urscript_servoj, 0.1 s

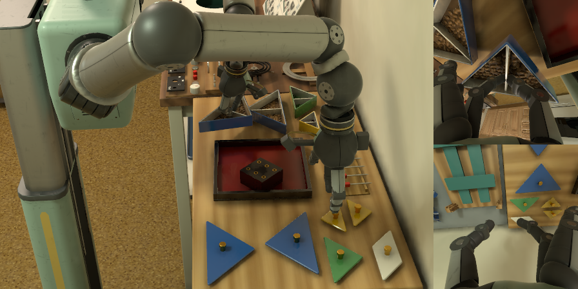R joints -34 134 29 103 -68 32 43, 513 -385 254, 0 0 -100, 0 100 0, 40, tips 0 -30 145, 23 100 131, 0 28 146, -23 100 131. L joints 113 30 -130 133 -72 4 -123, 348 238 81, -9 28 -96, -63 -76 -16, 0, tips 0 10 145, 23 -87 141, 0 -6 147, -23 -86 141. Torso joints 768. Camera 306 -1386 1036, 0 84 -55, 100 -3 -4
servoj([-0.5927, 2.3459, 0.5100, 1.7901, -1.1842, 0.5505, 0.7521]) # right
rq_move(174) # right
set_thumb([0.000, -0.030, 0.145]) # right
set_index([0.023, 0.100, 0.131]) # right
set_middle([0.000, 0.028, 0.146]) # right
set_ring([-0.023, 0.100, 0.131]) # right
servoj([1.9708, 0.5210, -2.2636, 2.3240, -1.2560, 0.0641, -2.1486]) # left
rq_move(255) # left
set_thumb([0.000, 0.010, 0.145]) # left
set_index([0.023, -0.087, 0.141]) # left
set_middle([0.000, -0.006, 0.147]) # left
set_ring([-0.023, -0.086, 0.141]) # left
set_torso([0.768])

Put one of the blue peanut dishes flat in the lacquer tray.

servoj([-0.5946, 2.3473, 0.5098, 1.7866, -1.1834, 0.5516, 0.7503]) # right
set_index([0.023, 0.104, 0.127]) # right
set_middle([0.000, 0.028, 0.147]) # right
set_ring([-0.023, 0.104, 0.127]) # right
servoj([2.0195, 0.4521, -2.2171, 2.3275, -1.2680, 0.1038, -2.2684]) # left
set_thumb([0.000, -0.001, 0.139]) # left
set_index([0.023, -0.084, 0.143]) # left
set_middle([0.000, 0.014, 0.136]) # left
set_ring([-0.023, -0.080, 0.144]) # left
